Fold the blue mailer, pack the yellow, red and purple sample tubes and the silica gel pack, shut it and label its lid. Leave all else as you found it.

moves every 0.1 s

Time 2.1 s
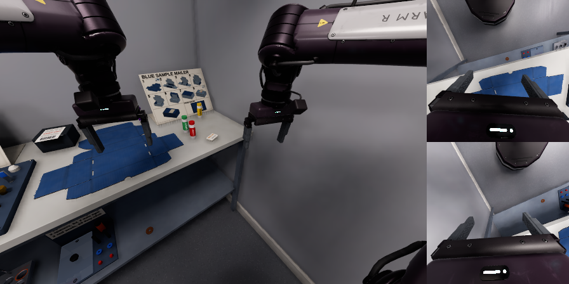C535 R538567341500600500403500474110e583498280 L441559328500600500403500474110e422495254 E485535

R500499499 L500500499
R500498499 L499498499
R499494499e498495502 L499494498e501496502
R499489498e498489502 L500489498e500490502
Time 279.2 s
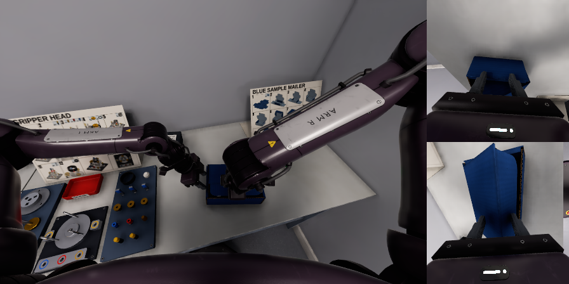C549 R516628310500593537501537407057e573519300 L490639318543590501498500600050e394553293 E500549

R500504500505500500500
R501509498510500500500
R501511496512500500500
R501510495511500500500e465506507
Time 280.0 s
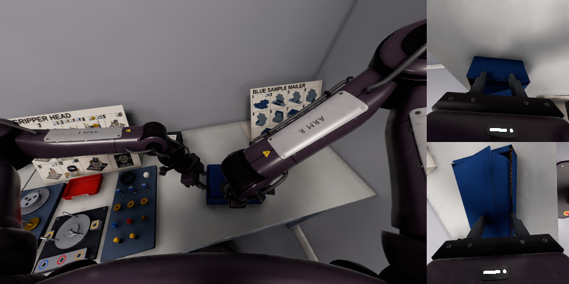C549 R516632305500594533501533406057e569521302 L490639317543590501498500600050e394553293 E500549

R500506490485500501500
R501511492490500500500
R503513495494500500500
R504514496495500500500
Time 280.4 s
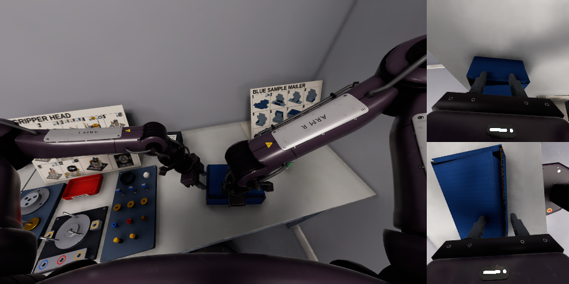C549 R516637303499598520501520402056e575525302 L490639317543590501498500600050e394553293 E500549

R504514497e500508503
R503513498499500500483e497507503
R501509500
R501504501
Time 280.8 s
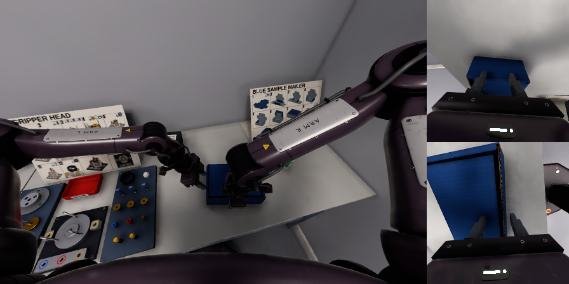C549 R517640303499598519501519402047e575528303 L490639317543590501498500600050e394553293 E500549

R501504501
R501505499
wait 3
R501506498498500500510
hold
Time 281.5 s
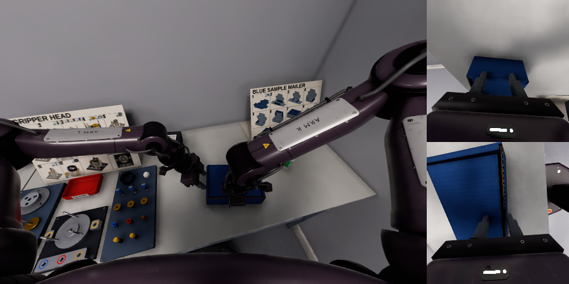C549 R517640304499598519501519402040e575527303 L490639318543590501498500600050e394553293 E500549

R501506496
hold
R501505497
R501505497
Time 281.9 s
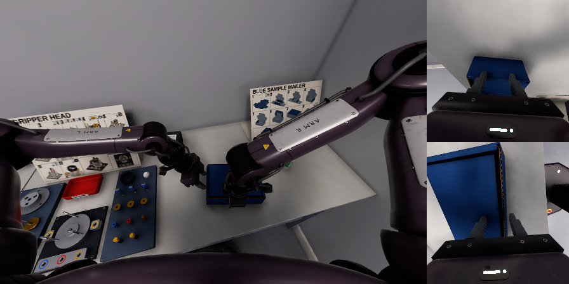C549 R517640303499598519501519402051e575528303 L490639317543590501498500600050e394553293 E500549

R501504497
R501495498497500500500
R501485499496500500500
R500478501496500500500
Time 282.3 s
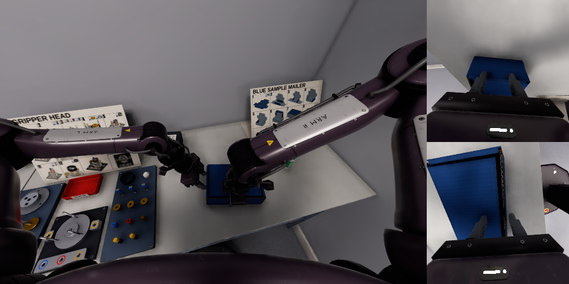C549 R517636303500599516501516401050e577526302 L490639317543590501498500600050e394553293 E500549

R500476501495500500500
R500477501495500500500e508486491
R500479502496500500500
R500487501497500500500
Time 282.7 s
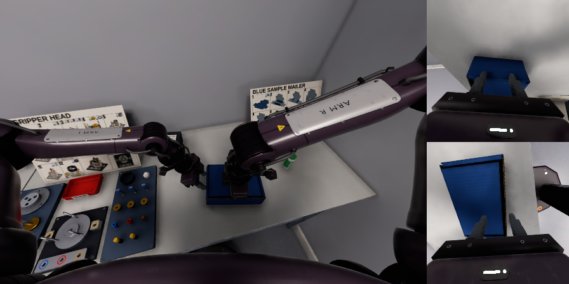C549 R517627304500600510501510400050e581520298 L490639317543590501498500600050e394553293 E500549

R501495500
hold
R500500500
hold
hold
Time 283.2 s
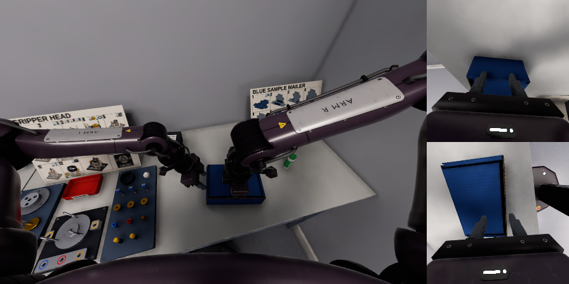C549 R517627304500600509501509400050e581520297 L490639317543590501498500600050e394553293 E500549

L498483499502501500500
L494464501506502498480
L486470509516506490500
L476489514526510483500
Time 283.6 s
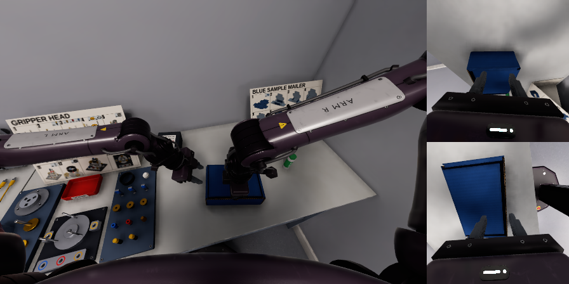C549 R517627303499600509501509400050e580520296 L485629320553584512504483599050e385551284 E500549

L469500517532508482500
L467502520535503484500
L466502522537496489500
L466502523537489495500
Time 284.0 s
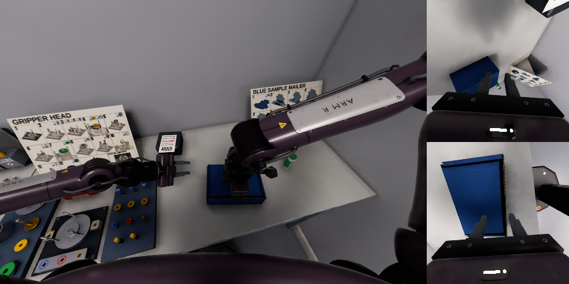C549 R517626304500600509501509400050e582520297 L472630329567556549498435576030e371558256 E500549

L465503523534482502500
L464503523529477507500
L463503523522473513500e507517520
L462503523516470518500
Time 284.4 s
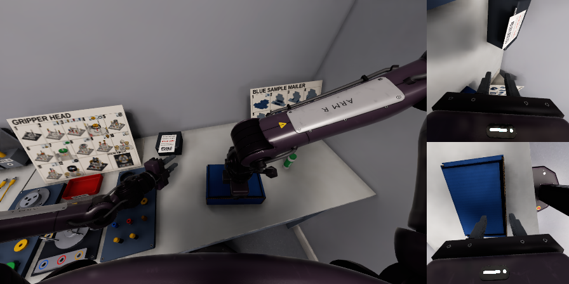C549 R517626304500600509501509400050e582520297 L455631340536536586489410542030e371563254 E500549

L464503522508469520500
L468504518501470520500
L480502511499480514500
L493501503499491506500
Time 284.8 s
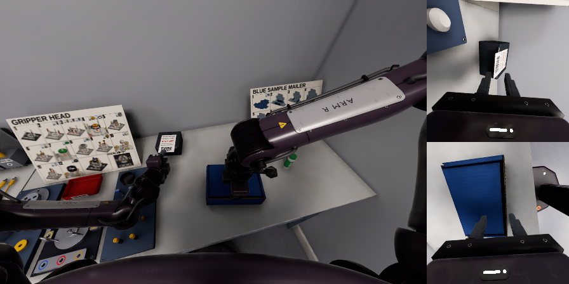C549 R517626304500600509501509400050e581520297 L443632346496538593498407538030e378573267 E500549

hold
hold
hold
hold
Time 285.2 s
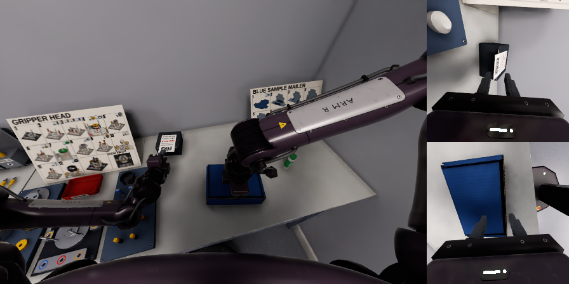C549 R517626304500600509501509400050e581520297 L443632347494538592498407537030e379574269 E500549

L500503507
L499507514500499500500
L499508516
L500507515e503498507
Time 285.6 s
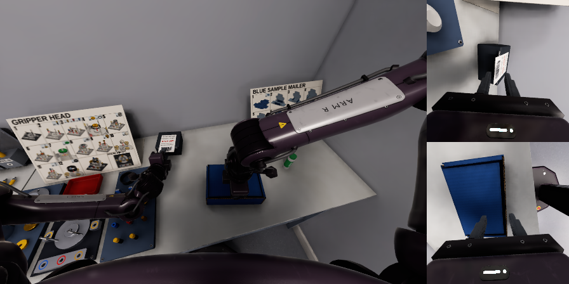C549 R517626304500600509501509400050e581520297 L443635353493538592497407537030e380575270 E500549

L500506515
L500506514
L500503508
hold
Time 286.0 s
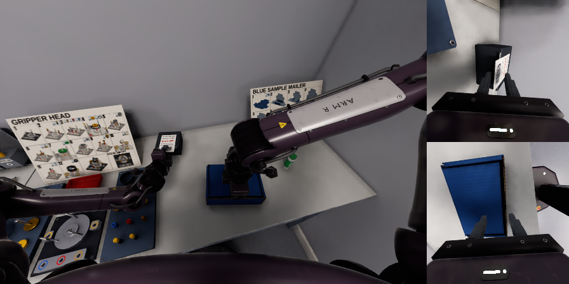C549 R517626304500600509501509400050e581520297 L442638358493538592497407538030e381574272 E500549

hold
L501499499500500500470
hold
hold
hold
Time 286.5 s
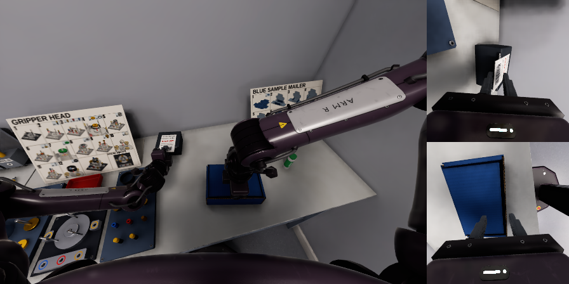C549 R517626304500600509501509400050e581520297 L442638358493538592497407538015e381574272 E500549

hold
hold
L501504497
L501496498
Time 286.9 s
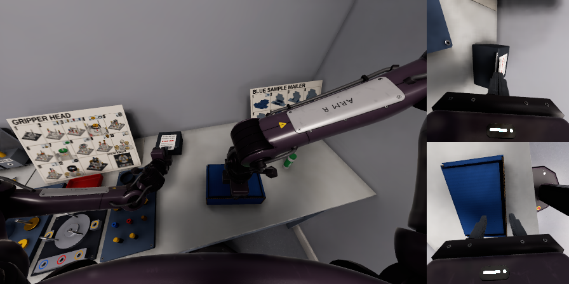C549 R517626304500600509501509400050e581520297 L442636359493536593497407536000e381574273 E500549

L501487498499500500500
L501476496502500500500
L502472491503500500500
L502471487505500500500
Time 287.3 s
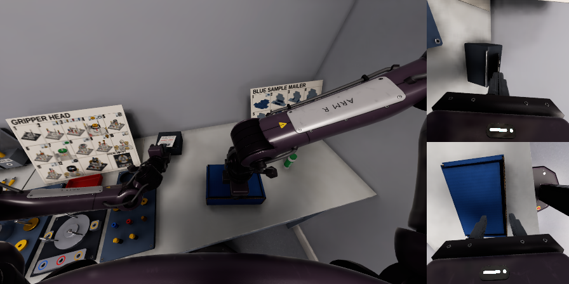C549 R517626304500600509501509400050e581520297 L442628357494535593497406535000e378571269 E500549

L502474485506500501500
L502484490504500501500
L501493496
L501498498e502498504
